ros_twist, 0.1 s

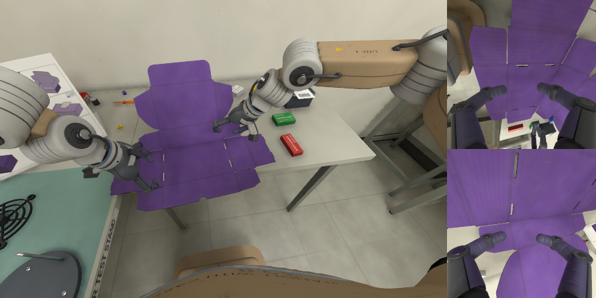R 504 -80 873, 32 42 -85, -20 91 37, 47, tips 0 -33 134, 0 31 131. L 380 147 874, 30 -27 -92, 94 25 23, 48, tips 0 33 133, 0 -31 131. Base. Head -9 50. Camera 107 -11 1273, 63 -10 -77, -15 -99 0

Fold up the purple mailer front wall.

right_twist: {linear: {x: -0.049, y: 0.070, z: -0.056}, angular: {x: -0.43, y: 0.21, z: -0.07}}
right_gripper: {position: 0.048}
right_thumb: {thumb_x: 0.000, thumb_y: -0.027, thumb_z: -0.029}
right_index: {index_x: 0.000, index_y: 0.034, index_z: 0.009}
left_twist: {linear: {x: -0.073, y: -0.089, z: -0.045}, angular: {x: 0.10, y: -0.09, z: -0.02}}
left_gripper: {position: 0.049}
left_thumb: {thumb_x: 0.000, thumb_y: 0.030, thumb_z: -0.016}
left_index: {index_x: 0.000, index_y: -0.028, index_z: 0.007}
cmd_vel: {linear: {x: 0.000, y: 0.000}, angular: {z: 0.00}}
head: {pan: 0.00, tilt: 0.00}
